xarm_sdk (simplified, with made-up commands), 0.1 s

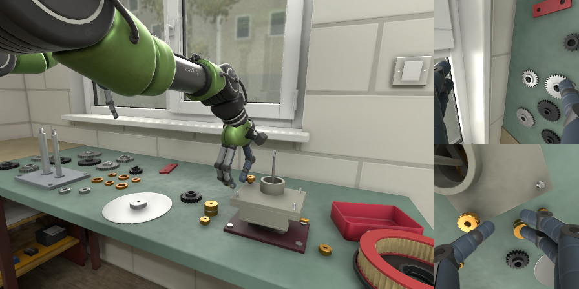R 406 -253 110, 0 0 -100, -92 38 0, 30, tips 0 -23 145, 12 24 146, -12 24 146. L 563 262 287, 69 1 -72, -72 1 -69, 126, tips 0 75 145, 12 -74 147, -12 -74 147. Base. Camera -121 -441 315, 89 41 -21, 42 -91 2
right.set_servo_cartesian([405.5, -252.7, 109.7, 180.0, 0.2, -112.4])
right.set_gripper_position(205)
right.move_thumb(0.0, -23.5, 144.7)
right.move_index(11.5, 24.1, 146.5)
right.move_middle(-11.5, 23.9, 146.2)
left.set_servo_cartesian([563.0, 262.1, 287.2, -136.4, 1.0, -90.0])
left.set_gripper_position(850)
left.move_thumb(0.0, 75.2, 145.4)
left.move_index(11.5, -74.1, 146.5)
left.move_middle(-11.5, -74.1, 146.5)
base.move(0.0, 0.0, 0.0)

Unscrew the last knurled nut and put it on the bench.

right.set_servo_cartesian([404.4, -279.8, 108.5, 179.8, 0.2, -112.8])
right.set_gripper_position(196)
right.move_thumb(0.0, -22.0, 144.8)
right.move_index(11.5, 23.3, 146.3)
right.move_middle(-11.5, 24.0, 146.2)
left.set_servo_cartesian([562.1, 260.9, 287.9, -136.4, 1.1, -90.0])
base.move(0.0, -0.2, 0.0)
